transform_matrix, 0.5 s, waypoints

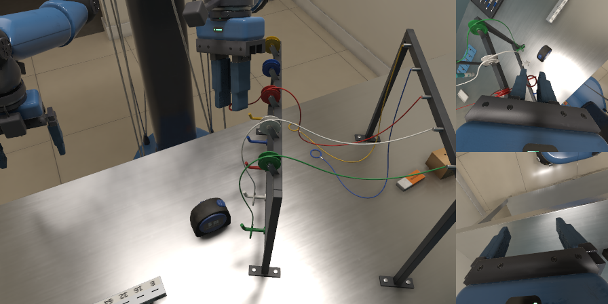R 355 -358 95, 8 -5 -100, 0 100 -5, 94. L 513 -13 249, 45 -14 -88, -80 -51 -32, 24. Base. Camera 938 -180 659, -61 23 -76, 36 93 0
right matrix: -0.997 0.000 0.079 0.355 -0.003 0.999 -0.047 -0.358 -0.079 -0.047 -0.996 0.095; gripper: 0.094
left matrix: 0.405 -0.798 0.447 0.513 -0.847 -0.511 -0.144 -0.013 0.343 -0.321 -0.883 0.249; gripper: 0.024
base: 0.000 0.000 0.000

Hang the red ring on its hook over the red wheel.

right matrix: -0.997 0.000 0.079 0.355 -0.003 0.999 -0.046 -0.358 -0.079 -0.046 -0.996 0.095
left matrix: 0.435 -0.727 0.532 0.514 -0.900 -0.358 0.247 -0.016 0.011 -0.586 -0.810 0.135; gripper: 0.016
